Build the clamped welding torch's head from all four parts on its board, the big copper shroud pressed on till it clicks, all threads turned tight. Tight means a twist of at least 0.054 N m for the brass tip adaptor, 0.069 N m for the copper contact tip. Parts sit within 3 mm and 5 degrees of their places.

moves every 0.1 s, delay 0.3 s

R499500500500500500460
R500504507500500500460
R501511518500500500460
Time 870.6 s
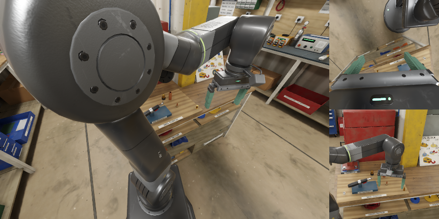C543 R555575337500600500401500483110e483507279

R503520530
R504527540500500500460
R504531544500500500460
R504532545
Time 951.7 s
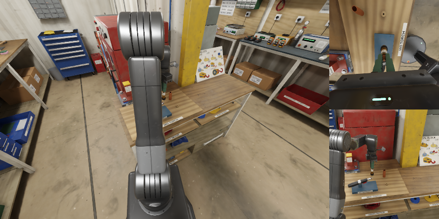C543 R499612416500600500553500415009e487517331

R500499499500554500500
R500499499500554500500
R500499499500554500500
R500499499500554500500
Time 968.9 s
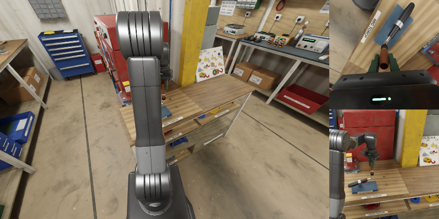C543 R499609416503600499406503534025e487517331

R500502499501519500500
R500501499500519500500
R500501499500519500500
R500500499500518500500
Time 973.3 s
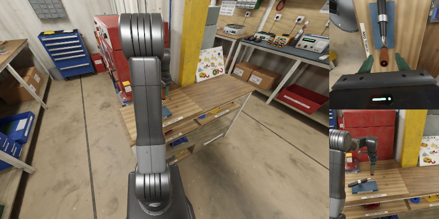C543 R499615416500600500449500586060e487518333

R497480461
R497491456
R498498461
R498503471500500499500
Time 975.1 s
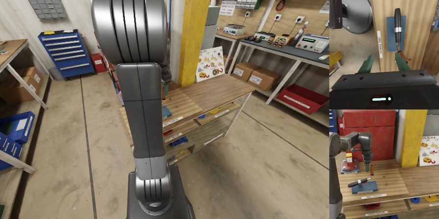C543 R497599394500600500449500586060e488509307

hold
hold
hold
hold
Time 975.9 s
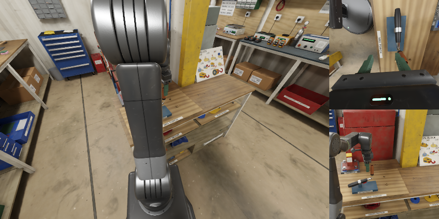C543 R497599394500600500449500586060e488509307

done
